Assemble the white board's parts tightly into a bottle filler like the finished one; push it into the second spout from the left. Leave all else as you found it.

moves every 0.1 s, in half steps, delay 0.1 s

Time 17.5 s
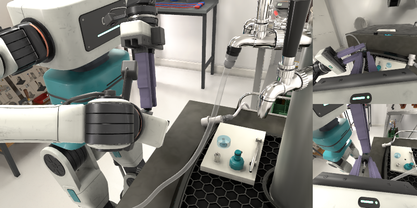C532 R484592377510559580593523472026e403546327 L488583378499587450541546579017e526512474

L498502497472588466500
L496502498472588466500
L496502498470586467500e543566534
L496502498471584469500e542592525
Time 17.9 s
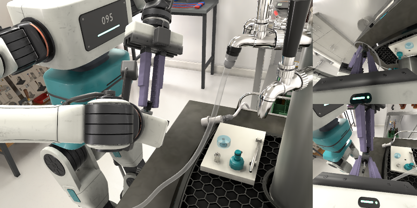C532 R484592377510559580593523472026e403546327 L488583378482576438588541524017e537523483

L497502500471582469500e537620511
L497498500471580469500e524632496
L500496503472580471500e507620483
L500496503479558480500
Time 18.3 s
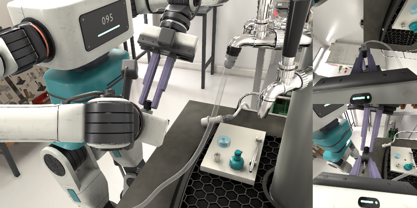C532 R485592377510559580593523472026e403546327 L487582378460570440590517460017e545546486

L501498502490524492500
hold
L500496500500500500500
hold
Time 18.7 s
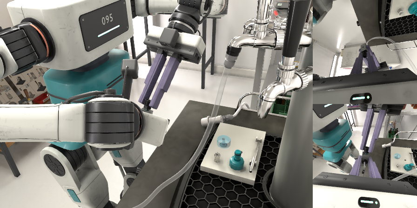C532 R485592377510559580593523472026e403546327 L487582378454568443582508443017e544555484

L500498500500500500510
L501498502
hold
hold
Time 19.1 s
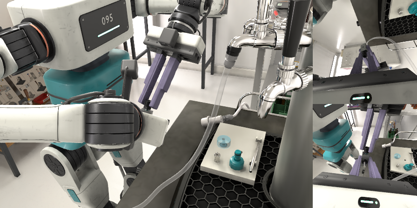C532 R484592377510559580593523472026e403546327 L487582378454569443582508443027e544555484

L500500500501498502500
L500502500516480516500
L500502500538452534500
L500502500550434543500
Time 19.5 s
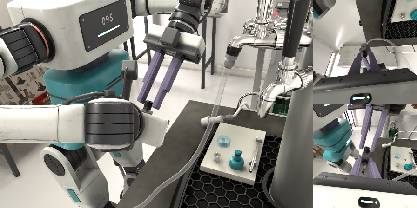C532 R484592377510559580593523472026e403546327 L487582378454570444587520454027e544555484

L500502500554430546500
L498502501554428546500
L500502500552424544500e491458487
L500502500551422542500
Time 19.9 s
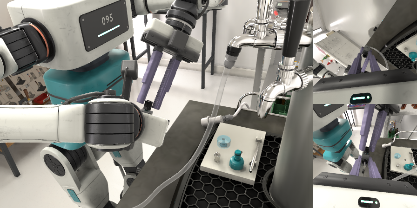C532 R485592377510559580593523472026e403546327 L487582378458576450580556518027e543548481

L500502500549422542500
L500502500547422540500e488462489
L500502500549420539500
L498502501548418537500
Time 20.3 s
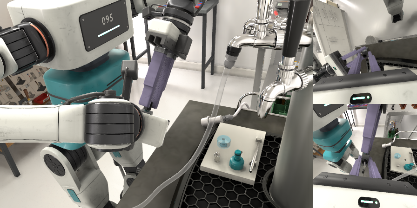C532 R485592377510559580593523472026e403546327 L487583378462581456532557576027e540539478

L500502500547416536500
L500500500544416532500e480458489
L500500500542416532500
L500500500541414530500
